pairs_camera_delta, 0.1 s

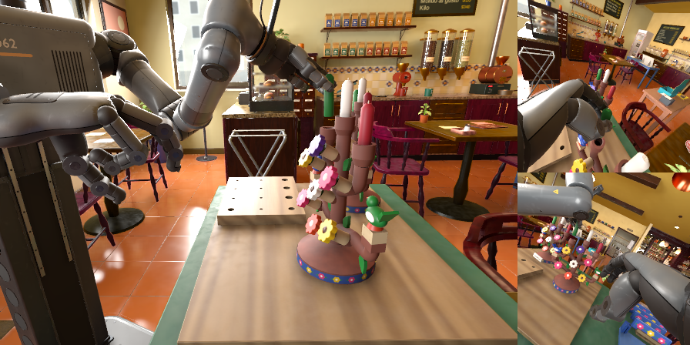R -135 1 331, 47 70 54, 84 -53 -3, 60, tips 17 9 123, 27 85 125, 6 85 125, -13 40 67. L 133 -170 560, 79 61 4, -21 33 -92, 11, tips 17 -33 123, 25 -60 125, 6 -60 124, -14 -42 56. Base. Camera 369, -2 -95 -31

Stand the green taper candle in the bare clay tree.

R: position x=+0 y=-1 z=+1 grip=-1 thumb thumb_x=+0 thumb_y=+0 thumb_z=+0 index index_x=+0 index_y=+0 index_z=+0 middle middle_x=+0 middle_y=+0 middle_z=+0 ring ring_x=+0 ring_y=+0 ring_z=+0 | L: position x=+1 y=+8 z=-5 rotation rx=-0.2 ry=+0.3 rz=+0.0 grip=-11 thumb thumb_x=+4 thumb_y=-29 thumb_z=-13 index index_x=-1 index_y=+16 index_z=-6 middle middle_x=+0 middle_y=+15 middle_z=-8 ring ring_x=+0 ring_y=+0 ring_z=+0 | base forward=+0 left=+0 turn_left=+0.0
